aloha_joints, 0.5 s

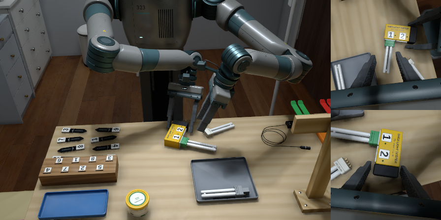R joints 89 -9 -109 113 -118 97 141, 470 105 18, 49 -15 -86, -27 -96 1, 78. L joints 64 43 -51 109 -91 97 -30, 574 178 128, -1 -36 -93, -100 2 0, 53. Torso joints 626. Camera 1446 115 837, -80 -5 -60, -4 100 -3
[1.124, 0.747, -0.893, 1.906, -1.581, 1.692, -0.530, 0.41, 1.556, -0.150, -1.900, 1.975, -2.058, 1.695, 2.455, 0.61, 0.626]

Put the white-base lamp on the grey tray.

[1.001, 0.904, -0.857, 2.143, -1.648, 1.595, -0.244, 0.41, 1.636, -0.172, -1.804, 2.076, -1.935, 1.774, 2.531, 0.77, 0.625]
